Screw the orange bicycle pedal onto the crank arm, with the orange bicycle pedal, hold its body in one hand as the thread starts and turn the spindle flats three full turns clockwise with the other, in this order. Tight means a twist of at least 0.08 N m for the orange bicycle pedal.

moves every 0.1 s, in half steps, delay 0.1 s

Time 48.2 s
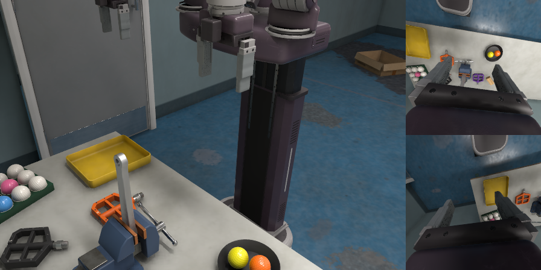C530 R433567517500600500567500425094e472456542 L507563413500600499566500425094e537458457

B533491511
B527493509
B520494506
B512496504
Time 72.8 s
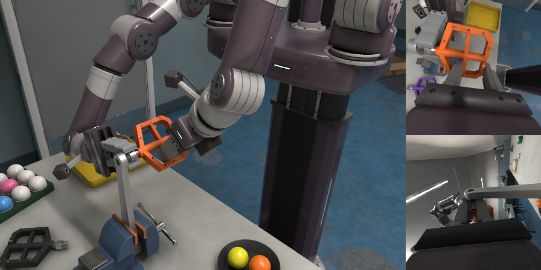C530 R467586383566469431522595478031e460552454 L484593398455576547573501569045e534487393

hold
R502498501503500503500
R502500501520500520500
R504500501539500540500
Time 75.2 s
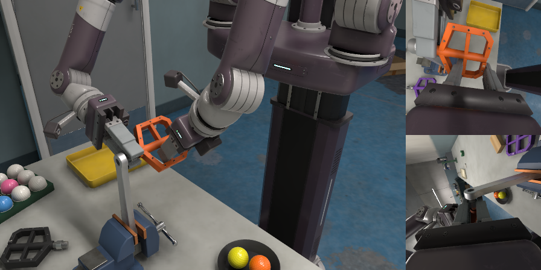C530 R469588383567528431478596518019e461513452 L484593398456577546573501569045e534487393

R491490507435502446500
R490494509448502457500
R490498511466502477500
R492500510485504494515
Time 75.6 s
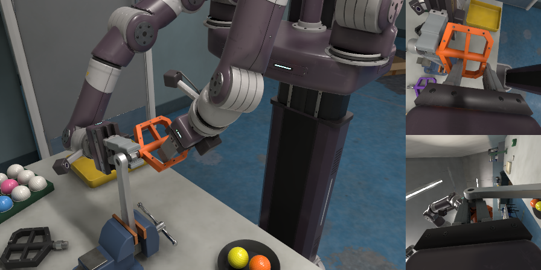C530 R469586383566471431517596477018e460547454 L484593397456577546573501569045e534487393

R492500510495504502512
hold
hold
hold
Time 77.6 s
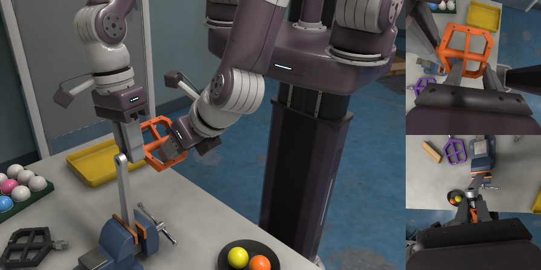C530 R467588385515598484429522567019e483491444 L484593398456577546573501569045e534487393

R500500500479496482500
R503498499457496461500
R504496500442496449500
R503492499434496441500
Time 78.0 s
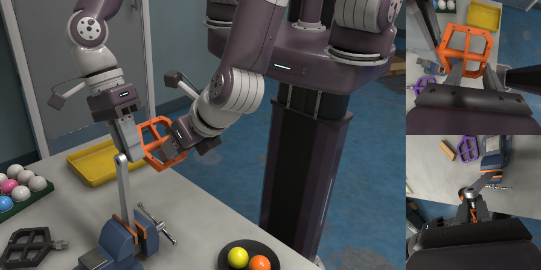C530 R468588384535587464438550560018e478492447 L484593398456577546573501569045e534487393

R502490501426498436500 L499498502
R497486501419500431500
R495486502419502431500
R492488505425502438500
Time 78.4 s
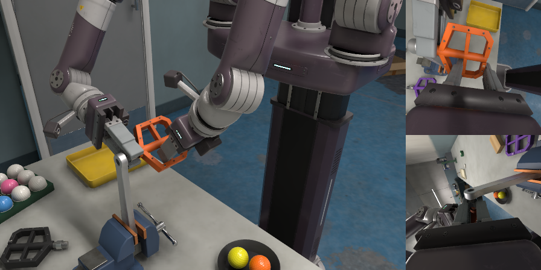C530 R469588383567529431478596518019e461513453 L484593397456577546573501569045e534487393

R491490507435502446500
R490494509446502456500
R491498512466502477500
hold
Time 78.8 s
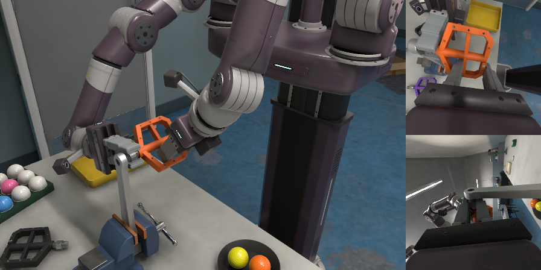C530 R469586383566471431517596477018e460547454 L484593397456577546573501569045e534487393

hold
R499498504500500500500
hold
hold
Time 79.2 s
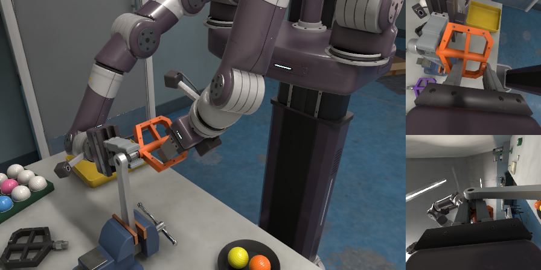C530 R469586383566470431519595477018e461551454 L484593397455576546573501569045e534487393

hold
R501498503500500500500
hold
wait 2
R501498503499500502514
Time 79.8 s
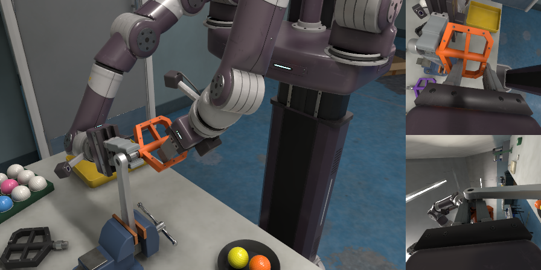C530 R469586383566470431519595477018e461551454 L484593397455576547573501569045e534487392

R501498503499500502512
hold
hold
hold
R499498504508502514500
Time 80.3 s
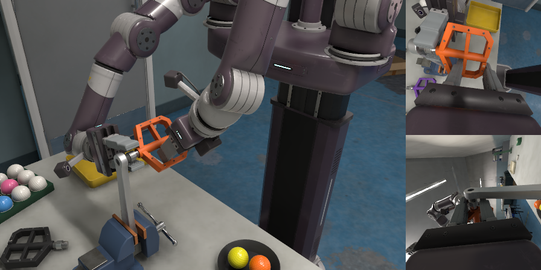C530 R469586383566471431519596477030e461550454 L484593397455576546573501569045e534487392

R494502504526502533500
R496502505548500550500
R499502504562498562500
R500504504572496570500
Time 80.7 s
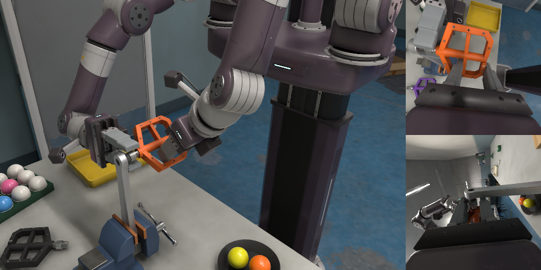C530 R468587383568498427497600495030e458533454 L484593397455576547573501569045e534487392

R502506505583494576500
R500504506585496576500
R495500507577496573500
R493498506567498566500
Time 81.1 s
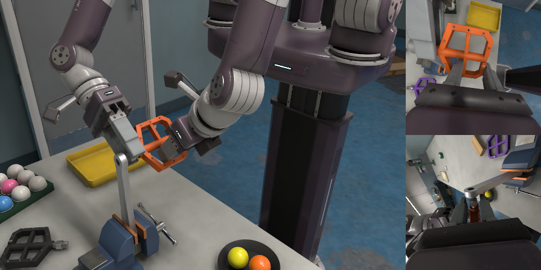C530 R468588384551569448449573546030e469499451 L484593397455577546573501569045e534487392

R492498504559498558470
R493496502540500542500
R495498502518500521500
hold
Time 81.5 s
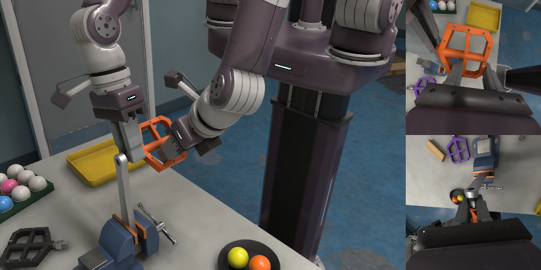C530 R467588385517597483429524567019e483491444 L484593397455576547573501569045e534488393

hold
R499500502485496488500
R502500501464496470500
R504498500449496453500
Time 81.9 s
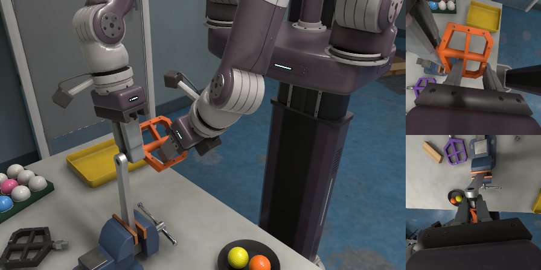C530 R467588385519596481431527567018e482491444 L484593397455577546573501569045e534487393

R504494500438496443500
R503490499427498437500
R500486500419500431500 L500498500
R497486503419500431500
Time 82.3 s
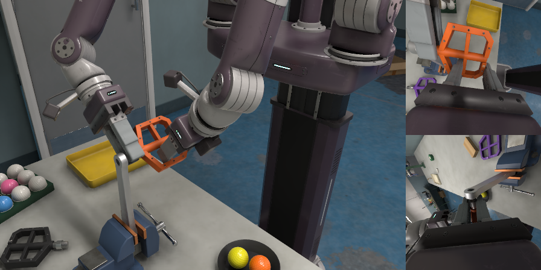C530 R468588384554562444454578543019e467502451 L484593397456577546573501569045e534487393

R493486506423500437500
R491490507430502442500
R491492507440502450500
R492496510458502469500
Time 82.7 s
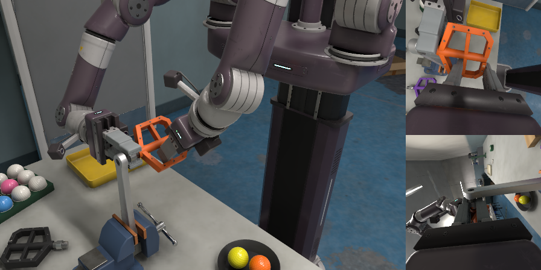C530 R469586383569492428503600492018e459537454 L484593397456577546573501569045e534487393

R492498510479502488514
R492500510492502499512
hold
R500498500512502515500
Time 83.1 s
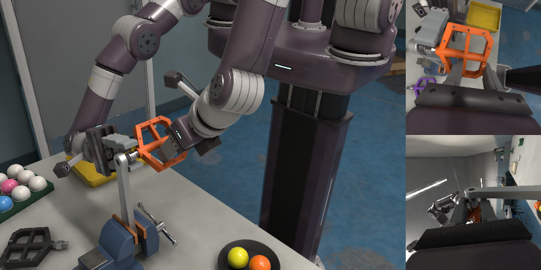C530 R468586384566469431518595474031e461552455 L484593397455576547573501569045e534487392

R503500497532500533500
R503500499550498549500
R502502501563498560500
R504504501574498570500
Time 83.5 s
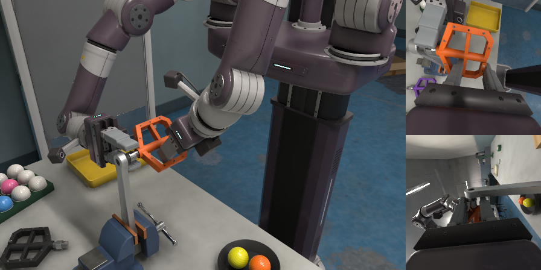C530 R468587383569498427497600495030e458534454 L484593397455576547573501569045e534488392

R503506503583496576500
R500504506583496576500
R497500508577496573500
R494498504569498568500
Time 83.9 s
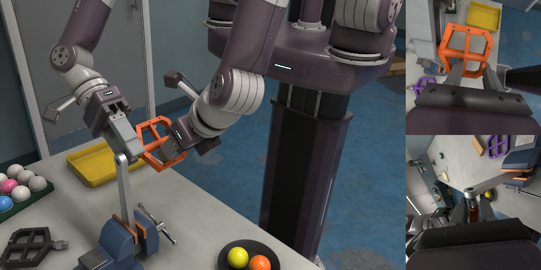C530 R468588384551568448450573546030e469500451 L484593397455576547573501569045e534488392

R493496502559498558470
R494496500540500541500
R497500503518500520500
hold
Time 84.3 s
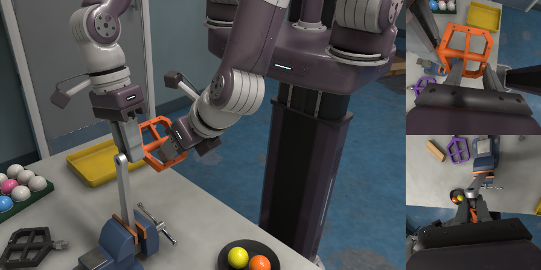C530 R467588385517597483430524567019e483492444 L484593397455576547573501569045e534488392

R499500502
R501500503486496491500
R504500501466496470500
R504500500447496453500
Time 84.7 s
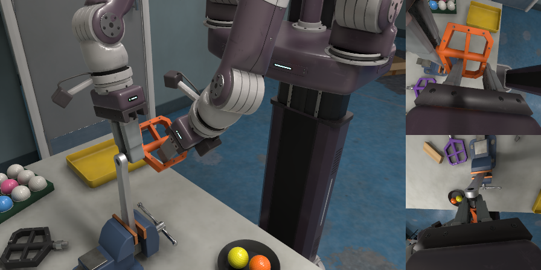C530 R467588384518596481431527567018e482491445 L484593397455576546573501569045e534488392

R504496500436496442500
R504492500429496438500
R502488501421498432500
R499486504419500430500
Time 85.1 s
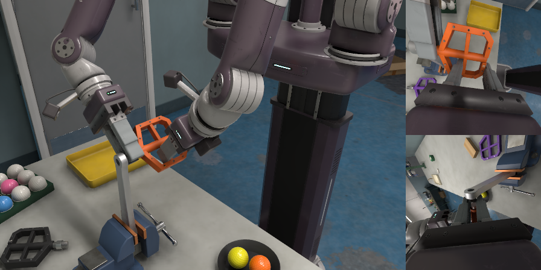C530 R468588384554562444454578542019e467502452 L484593397456577546573501569045e534487393

R494486504423500437500
R493490508430502442500
R493492508440502450500
R492496510458502469500
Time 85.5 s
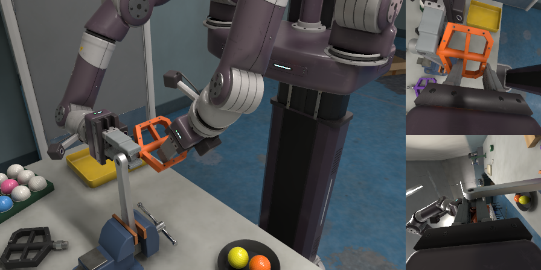C530 R469586383569492428504600492018e459538454 L484593397456577546573501569045e534487393

L500498500
R494500511492502499500
hold
hold
